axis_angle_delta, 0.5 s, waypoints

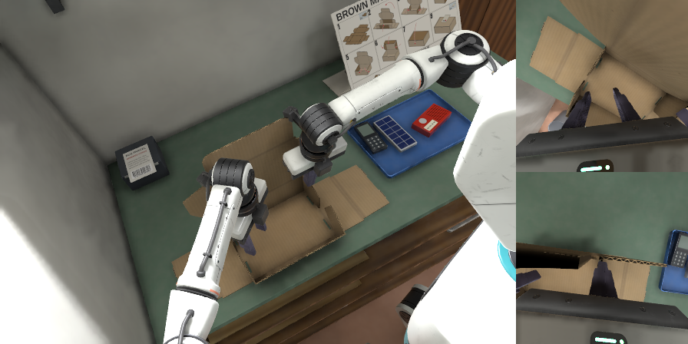R 491 -16 89, 20 -6 -98, -28 -96 0, 0. L 481 179 75, 0 0 -100, 41 -91 0, 54. Base. Camera 146 326 833, 50 -30 -81, -67 -72 -15

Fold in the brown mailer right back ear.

right position: 0.2 -0.1 -0.7; rotation: -0.99 0.12 0.08 0.2
left position: -0.2 1.1 2.9; rotation: -0.01 0.01 1.00 21.1; gripper: 9.4
base: 0.0 0.0 0.0
